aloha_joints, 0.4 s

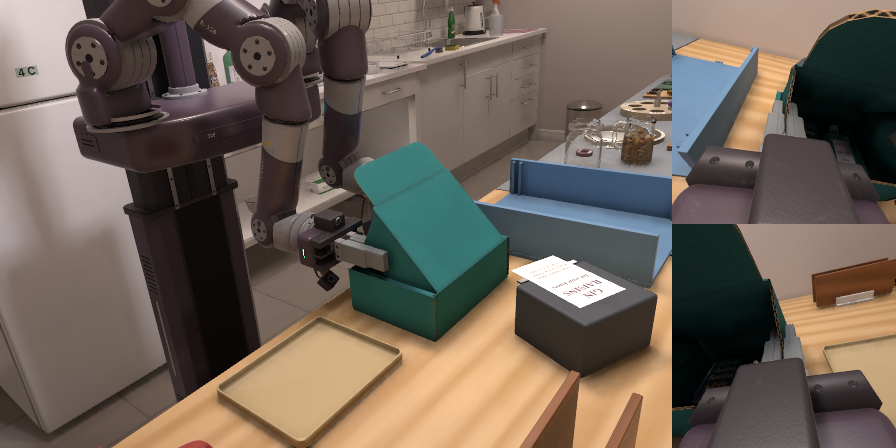R joints -26 57 59 78 28 -102 7, 492 -88 949, 100 -1 0, -1 -100 -1, 6. L joints -26 54 46 98 27 -96 9, 485 94 957, 98 3 -18, 3 -100 1, 6. Torso joints 811. Base. Camera 905 -606 1283, -64 67 -39, 75 66 -9
[-0.458, 0.941, 0.806, 1.712, 0.479, -1.673, 0.162, 0.07, -0.460, 0.999, 1.022, 1.358, 0.482, -1.785, 0.123, 0.07, 0.811, 0.000, 0.000, 0.000]

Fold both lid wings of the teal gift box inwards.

[-0.461, 0.939, 0.806, 1.713, 0.481, -1.670, 0.162, 0.21, -0.461, 0.997, 1.022, 1.360, 0.483, -1.781, 0.123, 0.05, 0.811, 0.000, 0.000, 0.000]
